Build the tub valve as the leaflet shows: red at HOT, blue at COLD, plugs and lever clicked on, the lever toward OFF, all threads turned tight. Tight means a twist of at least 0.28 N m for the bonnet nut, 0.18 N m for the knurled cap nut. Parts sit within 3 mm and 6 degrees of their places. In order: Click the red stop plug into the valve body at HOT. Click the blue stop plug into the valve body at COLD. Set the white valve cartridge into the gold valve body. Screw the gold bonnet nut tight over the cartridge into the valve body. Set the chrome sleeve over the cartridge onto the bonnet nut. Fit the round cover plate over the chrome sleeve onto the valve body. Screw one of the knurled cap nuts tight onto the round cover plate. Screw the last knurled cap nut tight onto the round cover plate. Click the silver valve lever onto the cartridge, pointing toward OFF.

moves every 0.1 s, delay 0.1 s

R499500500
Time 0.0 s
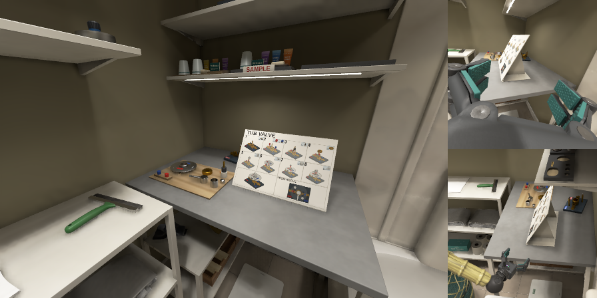C519 R666572357433507574574521564112e647510226 E535519

R499497500
R500490500e500491500
R500481500e500482500
R499476500e500478500
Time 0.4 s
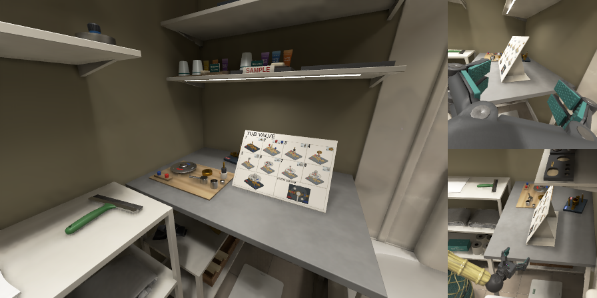C519 R666571357433507574574521564112e647511225 E535519

R498478500e499479500
R499482501e500481500
R500488501e502486501
R500495500e501493501
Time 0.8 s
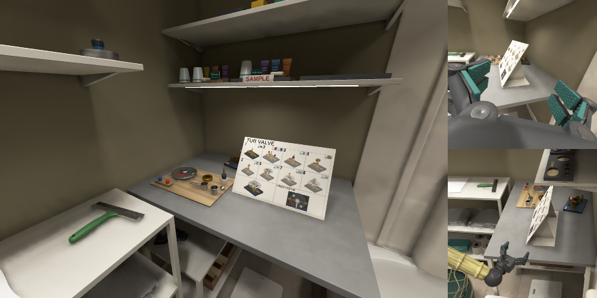C519 R666571357433507574574521564112e647510225 E535519

hold
hold
hold
hold
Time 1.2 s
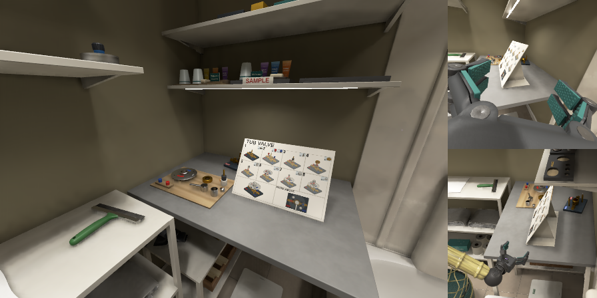C519 R666572357433507574574521564112e647510226 E535519

hold
R498500501
R497501503499501500500
R495502505497503500500e499497498
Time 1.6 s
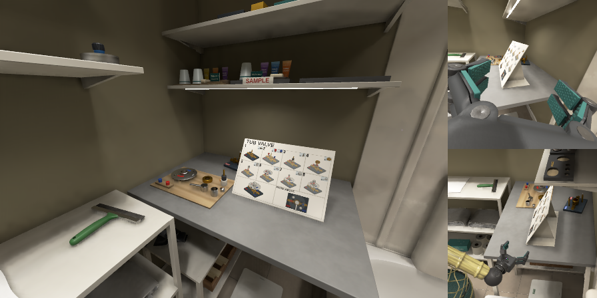C519 R665572357433507574574522564112e647510226 E535519

R492502507496504500500e499497495
R491502508496505499500e497495495
R489504510495506499500e496494496
R486504511494507500500e496493495
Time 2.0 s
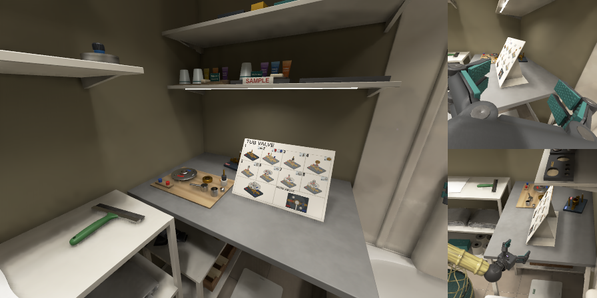C519 R662573361439512578578525558112e646508224 E535519

R484505511493507499500e495492494
R484506511493508499500e495492494
R482506510492509499500e494491493
R481507509491510498500e493489491
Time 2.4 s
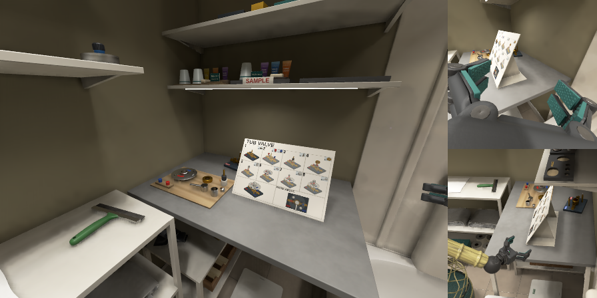C519 R655576366448520583584530545112e644505222 E535519

R479507507491510498500e493489491
R478507505491511498500e492489491
R478508503491511497500e491489490
R478508499490511496500e491489491
